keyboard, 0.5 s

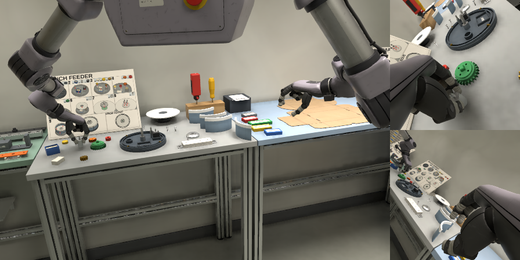R 308 325 1090, -42 83 38, -61 -56 56, 40, tips 15 19 124, 23 74 126, 5 75 125, -11 40 66, -27 38 60. L -506 465 1245, 0 100 0, -83 0 -56, 11, tips 15 -35 123, 22 -62 125, 5 -61 125, -11 -40 61, -27 -38 56. Base. Camera 503, -2 34 94, 100 6 0

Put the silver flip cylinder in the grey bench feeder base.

L> d69 r45 w5 x11 ring 0 -1 -5 little 0 -1 -2
